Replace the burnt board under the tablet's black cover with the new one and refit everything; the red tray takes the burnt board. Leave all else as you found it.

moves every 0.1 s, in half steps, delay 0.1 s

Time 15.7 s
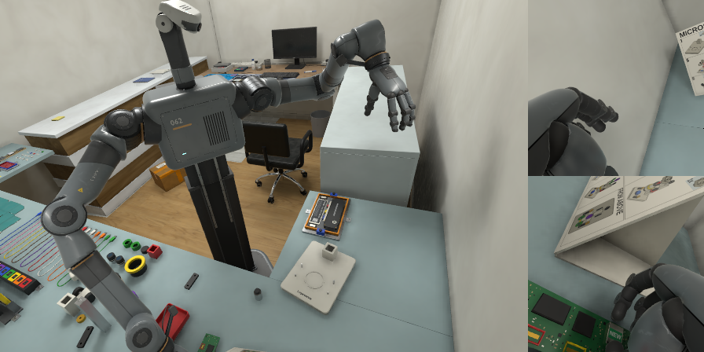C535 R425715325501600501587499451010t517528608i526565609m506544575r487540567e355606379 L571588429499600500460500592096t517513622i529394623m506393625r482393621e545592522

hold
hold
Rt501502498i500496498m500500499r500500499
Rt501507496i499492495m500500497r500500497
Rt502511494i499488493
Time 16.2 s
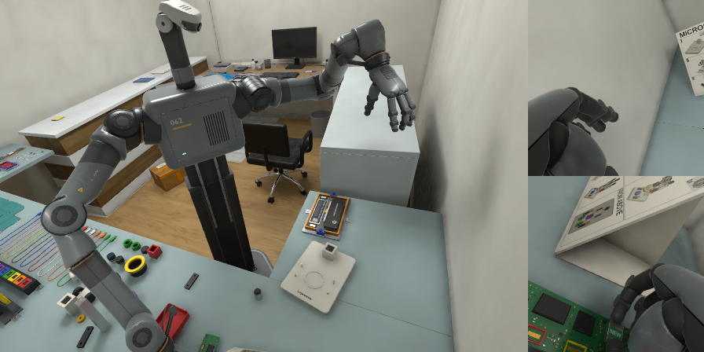C535 R425715325501600501587499451007t517530608i525562610m506544575r487540567e355606379 L571588429499600500460500592096t517513622i529394623m506393625r482393621e545592522

Ri499489494m500500497r500500497
Rt502513495i499488494m500500497r500500497
Rm500500497r500500497
Rm500500497r500500497
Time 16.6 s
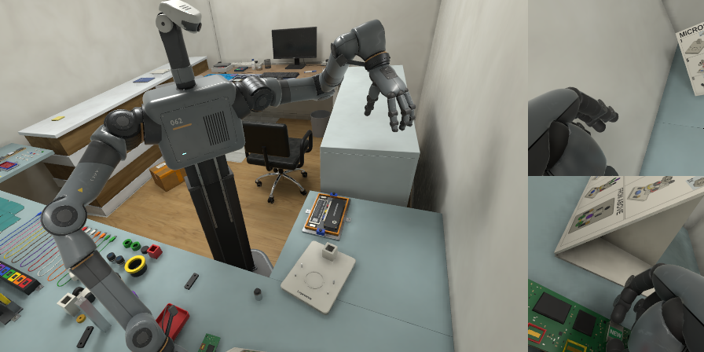C535 R425715325501600501587500451007t517530608i525562609m506544570r487540563e355606379 L571588429499600500460500592096t517513622i529394623m506393625r482393621e545592522

Rm500500497r500500497
R500494500
R500484500m500500497r500501497
R500464500
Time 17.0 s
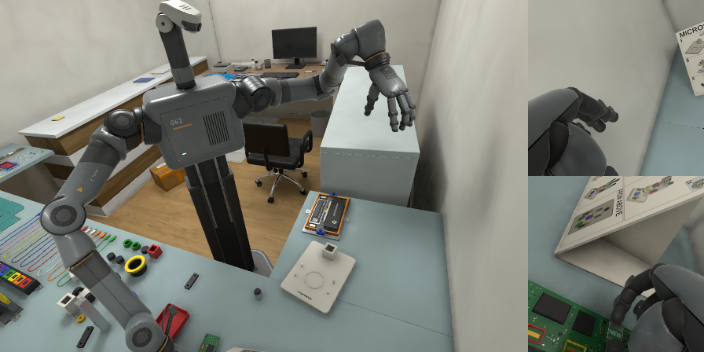C535 R424714325501600501587500451007t517530608i525562609m506544567r487540559e355606379 L571588428499600500460500592096t517513622i529394623m506393625r482393621e545592522

R500446500m500500497
R505428504m500501498r500501499
R510418515
R521420534502498499500
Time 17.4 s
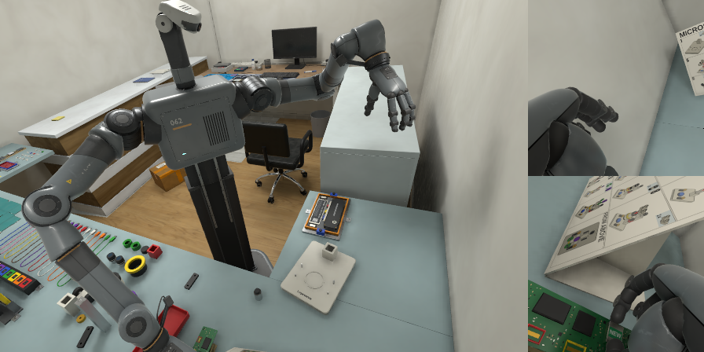C535 R425701326501600500587499451007t517530608i525562609m506545564r487542557e352596377 L571588428499600500460500592096t517513622i529394623m506393625r482393621e545592522

R531430552502496499500
R541444566500496500500
R548458574
R551472579500498500500e511480494
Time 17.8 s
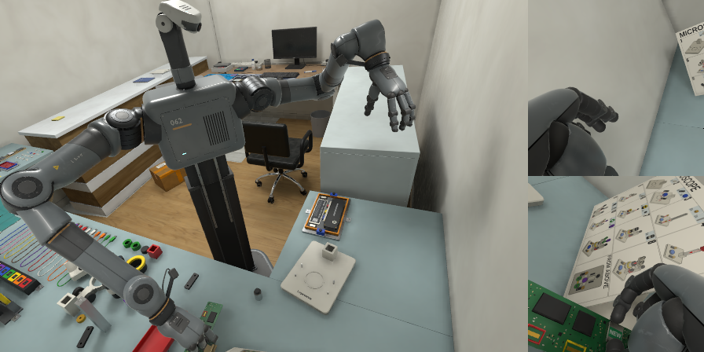C535 R433687338501600500588499453007t517530608i525562609m506545564r487542557e348582376 L571588429499600500460500592096t517513622i529394623m506393625r482393621e545592522

R552478581500496500500e514488492 Le500500500
R553484583
R551492584503496501500
R554490582
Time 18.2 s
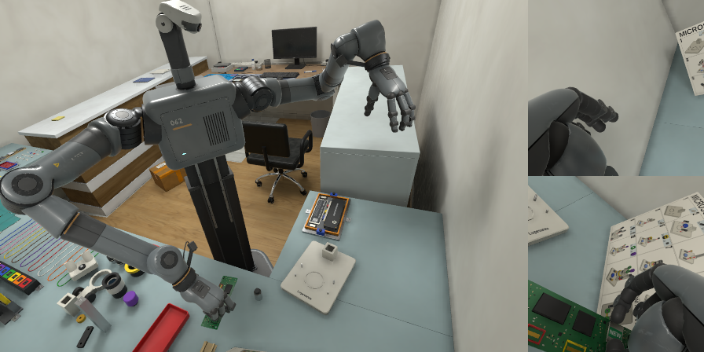C535 R444683356501600500589499455007t517530608i525562609m506545564r487542557e350580375 L571588429499600500460500592096t517513622i529394623m506393625r482393621e545592522

R554496585500496500500
R551498584e541520487
R551498584500496500500
R553498583
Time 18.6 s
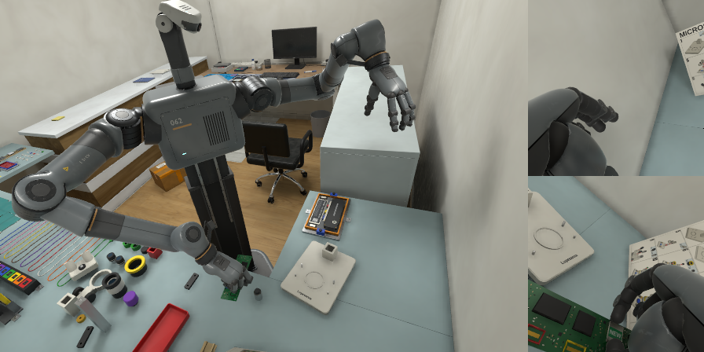C535 R455682374501600500590499457007t517530608i525562609m506545564r487542557e357584372 L571588429499600500460500592096t517513622i529394623m506393625r482393621e545592522

R554500585500498500500
R554500585500496500500e560532492
R554500585e568530495
R551500584500498500500e571534500
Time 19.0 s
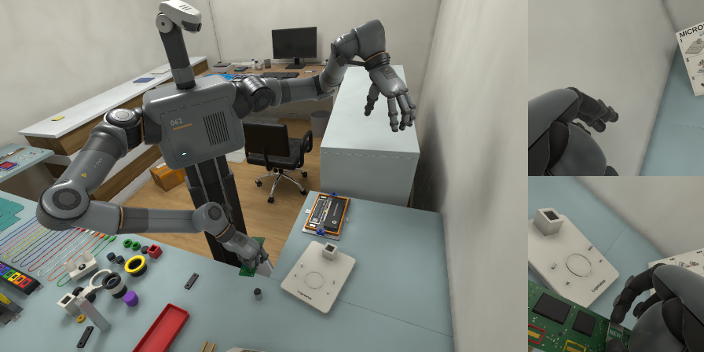C535 R467682393500600500591500459007t517530608i525562609m506545564r487542557e369590370 L571588429499600500460500592096t517513622i529394623m506393625r482393621e545592522

R552500586499496498500e572538506
R552500586e575536511
R553498583500498500500
R552500581500498500500
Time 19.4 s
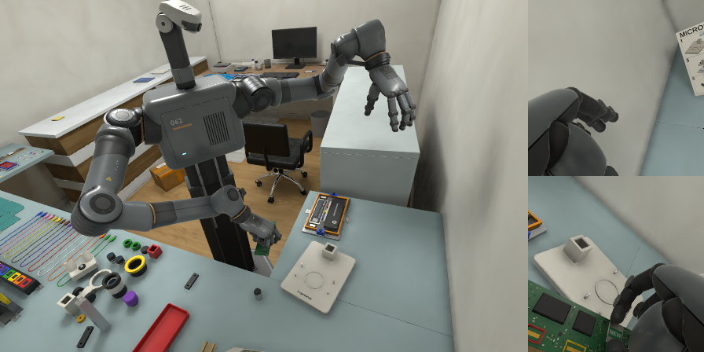C535 R478682411501600500592499461007t517530608i525562609m506545564r487542557e385598371 L571588428499600500460500592096t517513622i529394623m506393625r482393621e545592522

R549502580500496500500e575534527
R541512566e566530528
R532520549500498500500
R516522530
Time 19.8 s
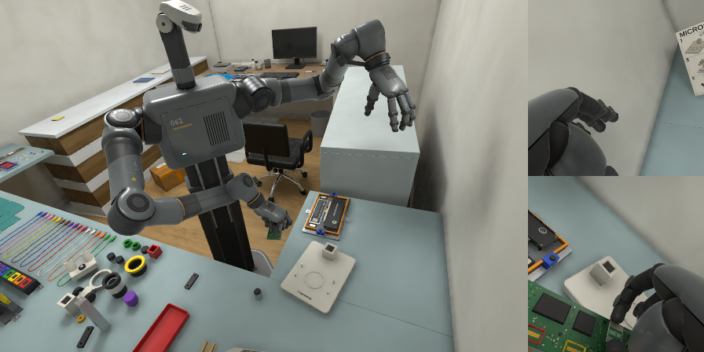C535 R488684427500600500593500463007t517530608i525562609m506545564r487542557e401605376 L571588429499600500460500592096t517513622i529394623m506393625r482393621e545592522

R504520511499498498500
R501512502
hold
hold
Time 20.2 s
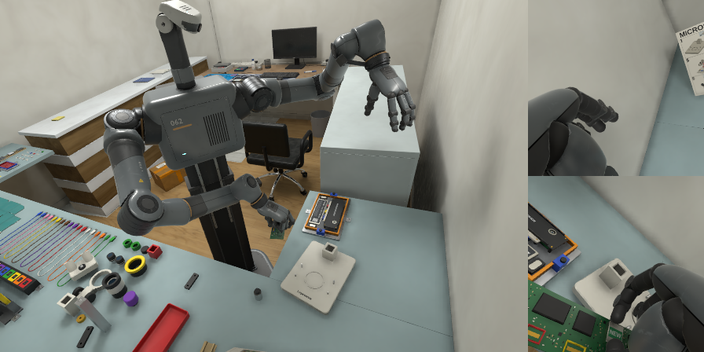C535 R490687430501600499593499464007t517530608i525562609m506545564r487542557e405609379 L571588428499600500460500592096t517513622i529394623m506393625r482393621e545592522

hold
B500500502
B502500509
B504500519
R500500500 B506500529
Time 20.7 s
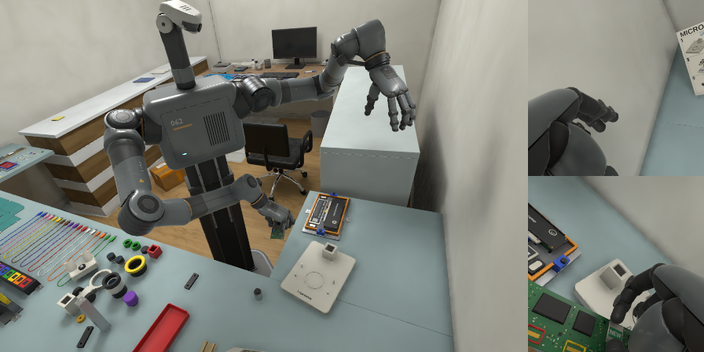C535 R491687430501600499593499464007t517530608i525562609m506545564r487542557e406609379 L571588430499600500459500591096t517513622i529394623m506393625r482393621e544592523

L504502503 B507500537
B509500546
R501500502 B511501553
B513501559
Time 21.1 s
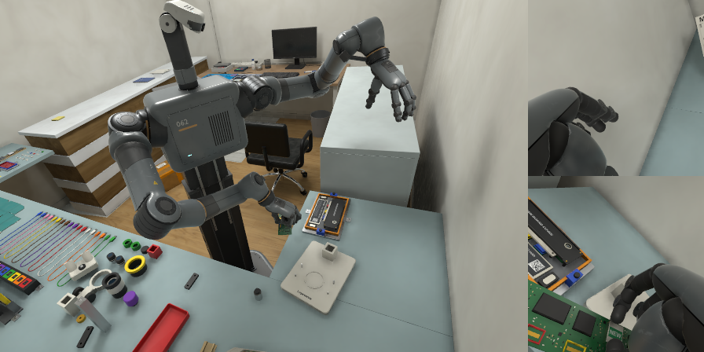C535 R498687435501600499597499476007t517530608i525562609m506545564r487542557e419609374 L578588445499600500449500586096t517513622i529394623m506393625r482393621e540592534

L501500502 B514501564
B514501568
B514501573
B515501576
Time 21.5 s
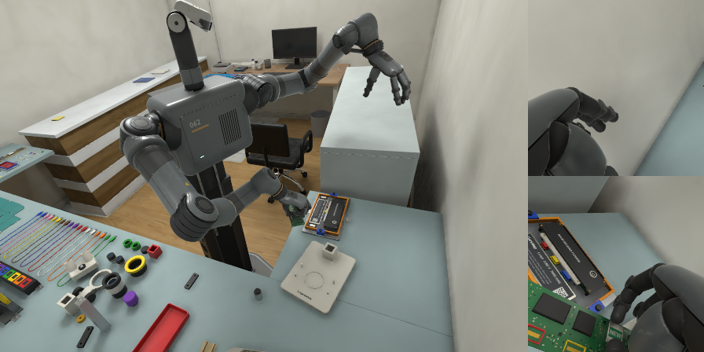C535 R509687446501600500600499496007t517530608i525562609m506545564r487542557e444609370 L586588472499600500433500574096t517513622i529394623m506393625r482393621e530593551

B515501578
B515501578
B515501576
B515501574
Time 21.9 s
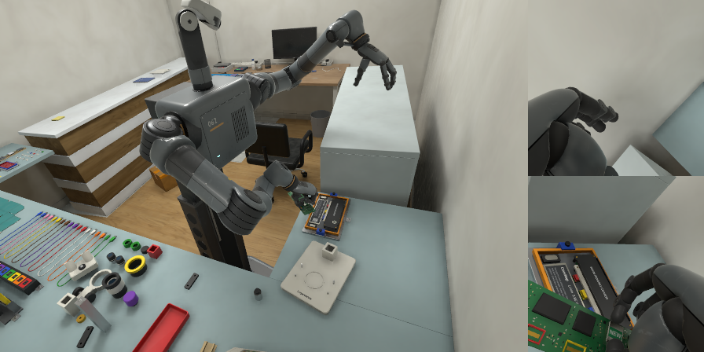C535 R519687461501600500598499520007t517530608i525562609m506545564r487542557e474609372 L587588505499600499417500556096t517513622i529394623m506393625r482393621e514593568

B513501570
B512501565
B511501559
L497498499 B510501552
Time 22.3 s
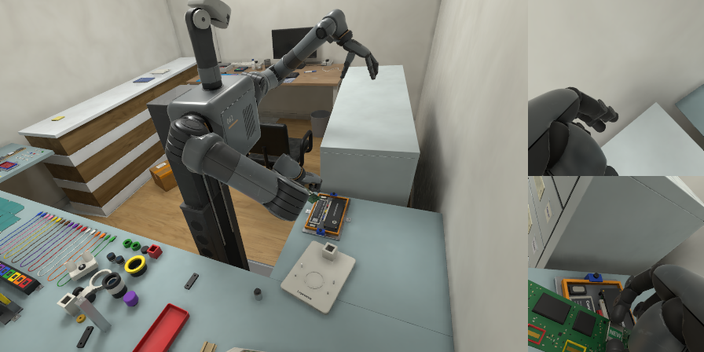C535 R524687477501600500591499540007t517530608i525562609m506545564r487542557e499609380 L582589534500600499407500537096t517513622i529394623m506393625r482393621e497593580

B508501543
B506501535
B504501526
L498498496 B502501517
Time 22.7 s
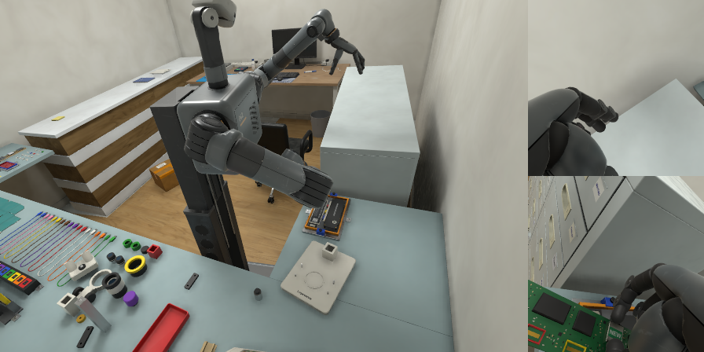C535 R526687487501600500585499552007t517530608i525562609m506545564r487542557e514609388 L575588551500600499403500524096t517513622i529394623m506393625r482393621e485593586

R499500498 L500498496
hold
hold
hold
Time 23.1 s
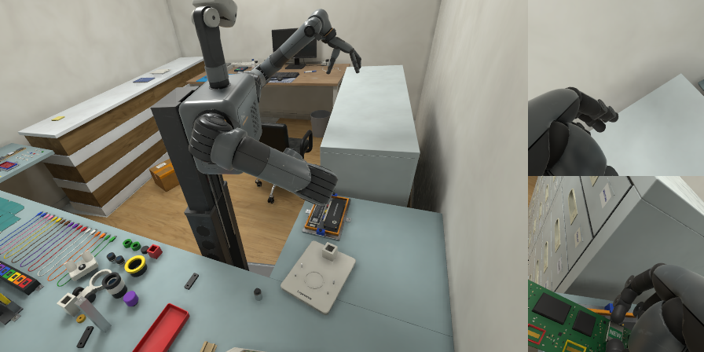C535 R526687489501600500584499555007t517530608i525562609m506545564r487542557e517609389 L574588554500600499402500521096t517513622i529394623m506393625r482393621e483592586

hold
R500494500 B500500500
R503488496500502500500
R508482486
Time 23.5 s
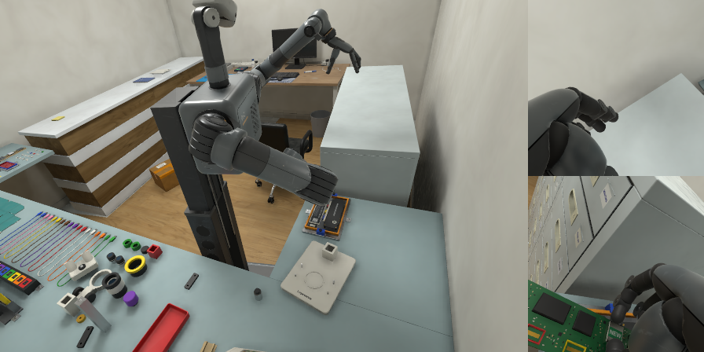C535 R525687489501600500584499555007t517530608i525562609m506545564r487542557e517609389 L573588554500600499402500521096t517513622i529394623m506393625r482393621e482592587

R515478478500504500500
R524480464500506500500
R531484453500506500500
R538492445500506500500e495472453
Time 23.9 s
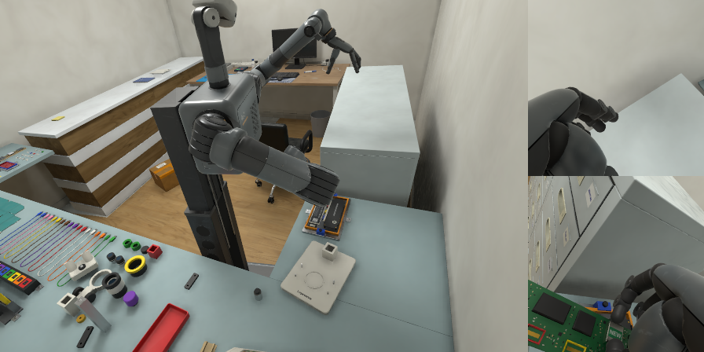C535 R529683484501600500585499552007t517530608i525562609m506545564r487542557e517606385 L573588554500600499402500521096t517513622i529394623m506393625r482393621e482592587

R540498439501506502500e491472455
R541500438501506502500e487476455
R541500438500508500500e485478456
R541500438498508501500
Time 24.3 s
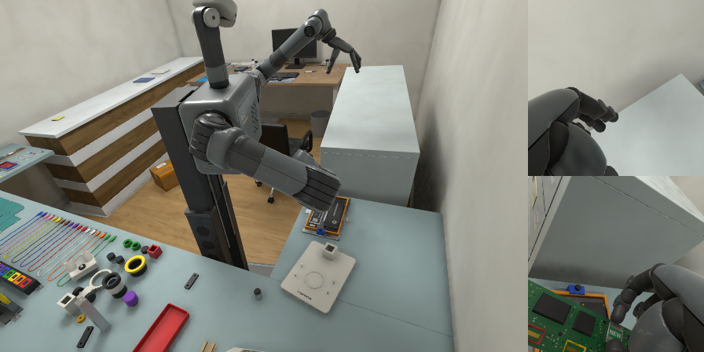C535 R537682471500600500588500548007t517530608i525562609m506545564r487542557e515600374 L574588554500600499402500521096t517513622i529394623m506393625r482393621e482592587

R540498439498508501500
R540498439500508500500
R541500438500506500500
R541500438500506500500e483476468
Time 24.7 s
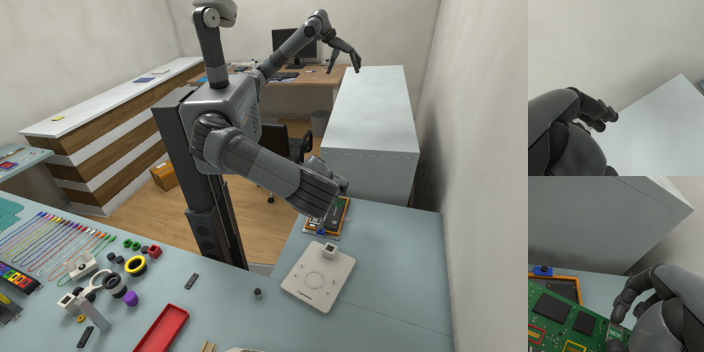C535 R546682458500600500591500542007t517530608i525562609m506545564r487542557e511596365 L574588554500600499402500521096t517513622i529394623m506393625r482393621e482592587

R541500438500508500500e484474470
R541500438500508500500e484480475
R541500438500508500500e481484474
R541500438500508500500e484484479
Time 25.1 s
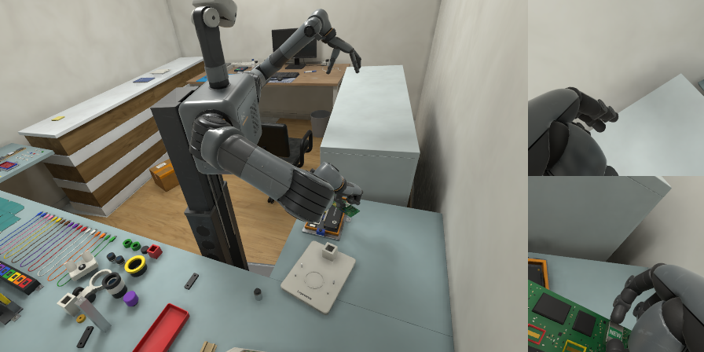C535 R555682444500600500593500538007t517530608i525562609m506545564r487542557e507591359 L573588554500600499402500521096t517513622i529394623m506393625r482393621e482592587

R540500439500508500500
R540498439500506500500
R540498439500506500500
R541500438500508500500
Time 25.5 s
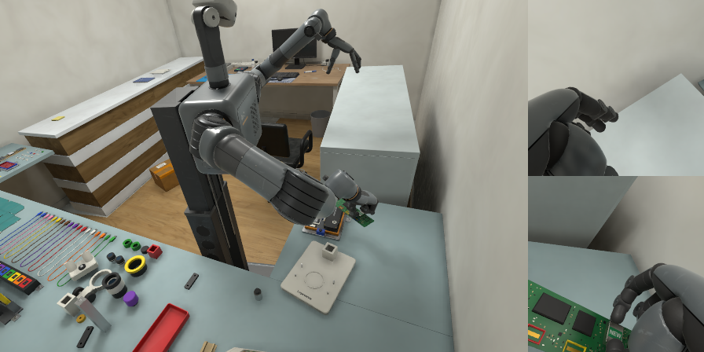C535 R564682431500600500595500533007t517530608i525562609m506545564r487542557e503588354 L573588554500600499402500521096t517513622i529394623m506393625r482393621e482592587

R542502440500508500500
R542502440500508500500e497484495
R540504439500508500500
R540508439498506501500
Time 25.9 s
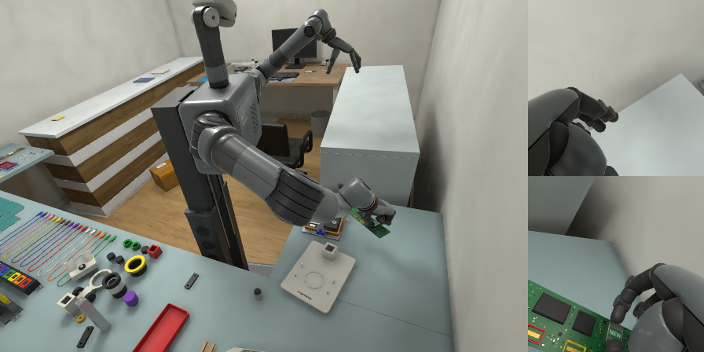C535 R574682417499600501596500527007t517530608i525562609m506545564r487542557e501585352 L573588554500600499402500521096t517513622i529394623m506393625r482393621e482592587

R540512439498506501500
R541514441500508500500
R539520442500508500500
R537524443500508500500
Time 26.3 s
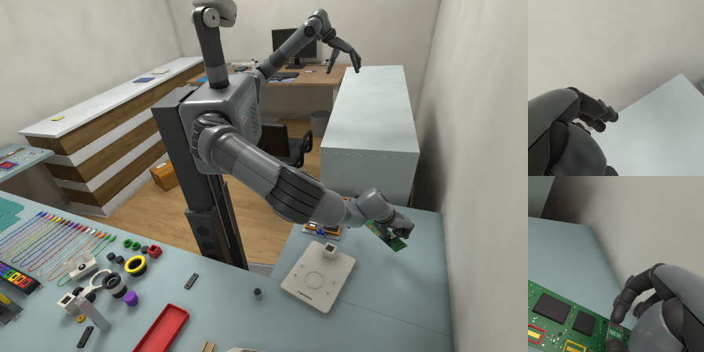C535 R583685404499600500598501522007t517530608i525562609m506545564r487542557e501585352 L573588554500600499402500521096t517513622i529394623m506393625r482393621e482592587

R536530446500508500500
R532538450500506500500
R529546454500506500500
R526554460499508498500
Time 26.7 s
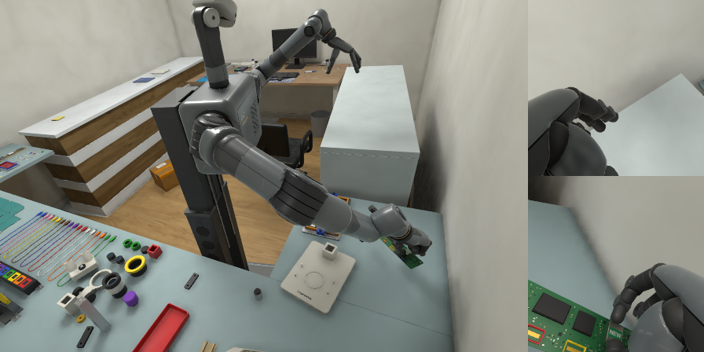C535 R591692392498600501599502517007t517530608i525562609m506545564r487542557e503589355 L573588554500600499402500521096t517513622i529394623m506393625r482393621e482592587

R521560468499508498500
R515560478500508500500
R510558485500506500500
R505550493499506498500
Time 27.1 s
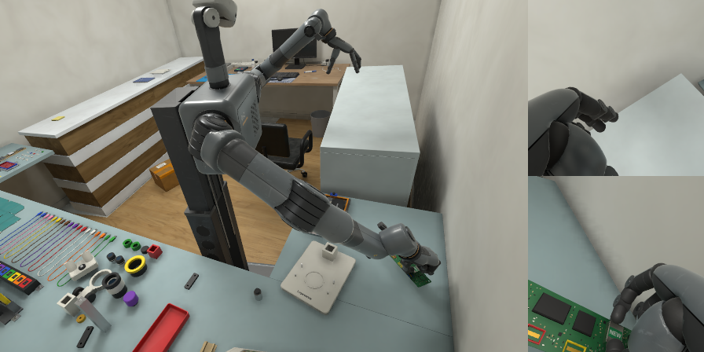C535 R596704385498600501599502511007t517530608i525562609m506545564r487542557e505600360 L573588554500600499402500521096t517513622i529394623m506393625r482393621e482592587

R503540496
R501528497
R500516500
R498508501
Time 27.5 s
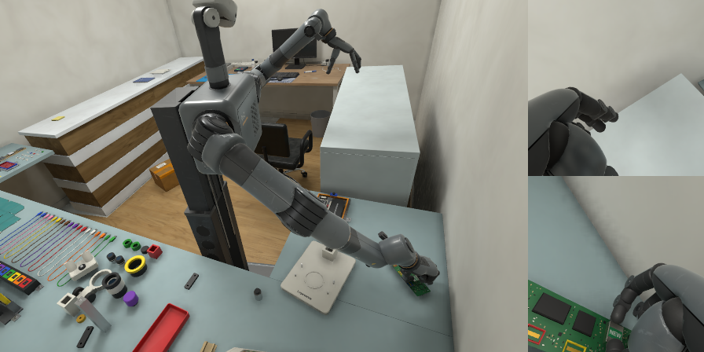C535 R596713384499600500600501508007t517530608i525562609m506545564r487542557e505609365 L573588554500600499402500521096t517513622i529394623m506393625r482393621e482592587

hold
hold
hold
R500502500501500502500
R500506500t501513494r500501499
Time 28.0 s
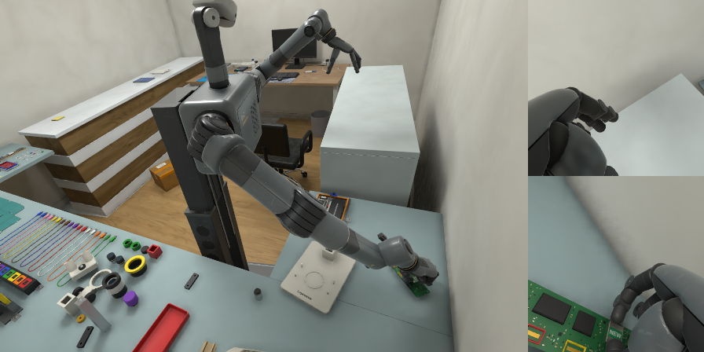C535 R596715384499600500600501508007t517530608i525562609m506545564r487542557e505610366 L573588554500600499402500521096t517513622i529394623m506393625r482393621e482592587

R503508501
R500510500
R500506500
R500504500
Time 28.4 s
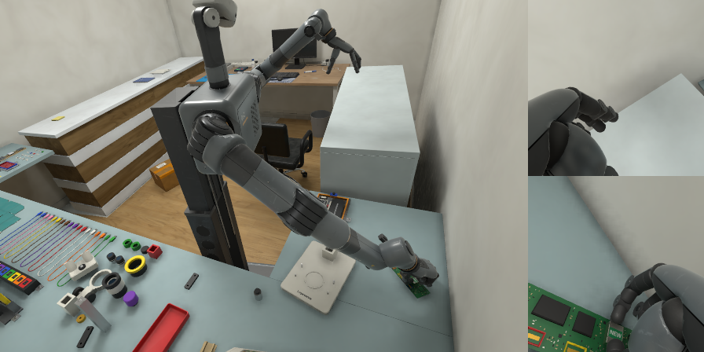C535 R596716384498600501600502508007t517530608i525562609m506545564r486543556e505611368 L574588554500600499402500521096t517513622i529394623m506393625r482393621e482592587

R500504500
R500506500
R500504500
R498500501
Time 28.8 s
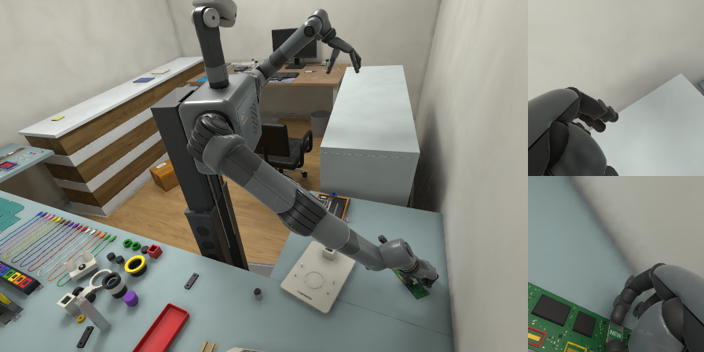C535 R597717384498600501600502508007t517530608i525562609m506545564r486543556e506612369 L573588554500600499402500521096t517513622i529394623m506393625r482393621e482592587

hold
hold
hold
hold
hold
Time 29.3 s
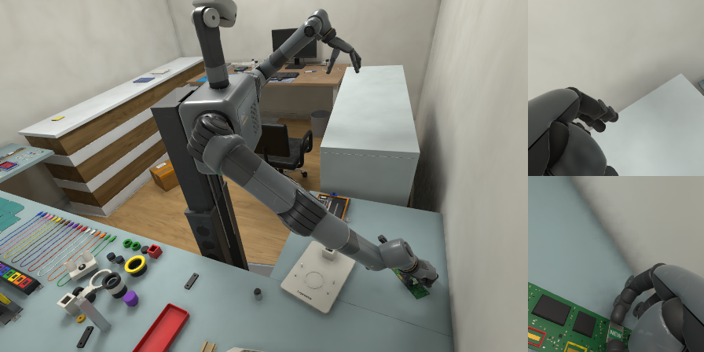C535 R596717384498600501600502508007t517530608i525562609m506545564r486543556e505612368 L573588554500600499402500521096t517513622i529394623m506393625r482393621e482592587

Rt501509496i499491496
Rt501503499i500497499
R499500498t500499500i500501500
Rt500498500i500502500
Rt500497500i500503500
Rt500498500i500503500m500499502r500499502
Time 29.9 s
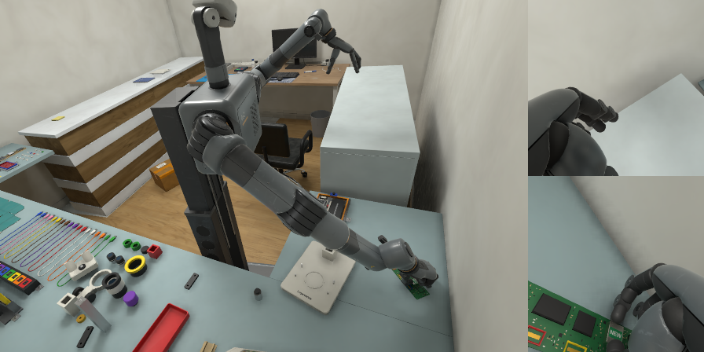C535 R596717384498600501600502508009t517529608i525563609m506545564r486543556e505612368 L573588554500600499402500521096t517513622i529394623m506393625r482393621e482592587

Rm500499506r500498506
Rm500500506r500497507
R500496500m500500506r500498506
R500488500m500500506r500500505
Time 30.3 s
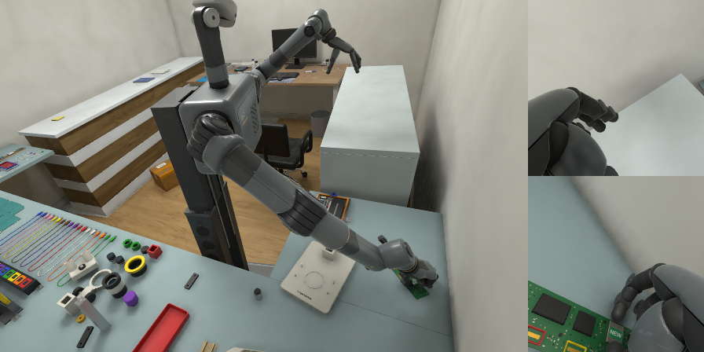C535 R596717384498600501600502508011t517527608i526565609m506544569r487540562e505612368 L573588554500600499402500521096t517513622i529394623m506393625r482393621e482592587

R499474503500502500500
R494456510500506500500
R487442521500510500500t500497500i500503500r500500501
R472446545501516502500t501491501i501509500
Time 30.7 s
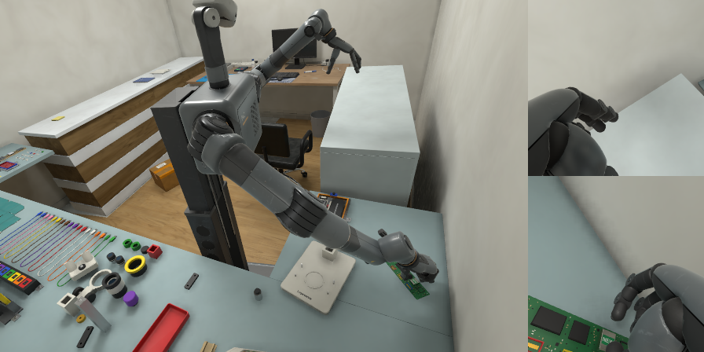C535 R596710385498600501600502505011t517527608i526565609m506544574r487541566e505608364 L574588554500600499402500521096t517513622i529394623m506393625r482393621e482592587

R460454568500518500500t500486501i501514501e487478473
R453468581500518500500t500485506i501514506
R452480586500518500500t500490505
R448492588500520500500
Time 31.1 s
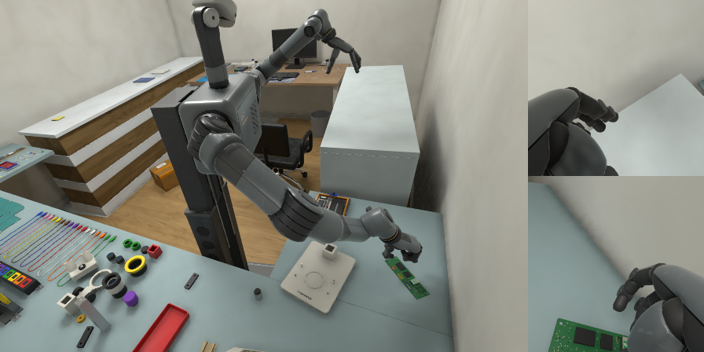C535 R587701400498600501600502492033t517513612i527580613m506544574r487540566e501603357 L573588554500600499402500521096t517513622i529394623m506393625r482393621e482592587

R448498588498520501500i500501501e505522518
R448500588498518501500e513524527
R448500588500518500500e513526532
R448500588500520500500
